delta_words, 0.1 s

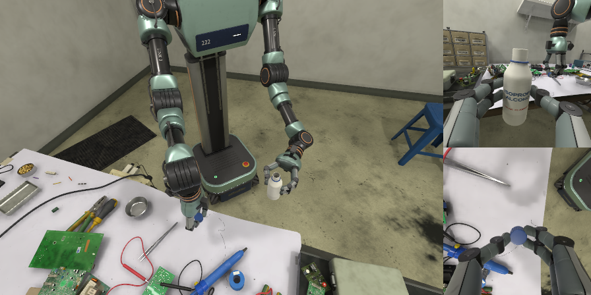R -110 609 278, 0 100 0, 31 -1 95, 17, tips 0 -17 144, 12 18 146, -12 16 145. L 143 580 369, -57 0 -82, -82 0 57, 36, tips 0 26 145, 12 -27 146, -12 -27 146. Camera 688, -4 72 69, 100 6 0

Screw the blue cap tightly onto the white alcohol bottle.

R right 41 up 29 away 12 tipaway 1 close 15t500522490i500481492m500485493 L right 1 close 15t500475491i500522493m500523492
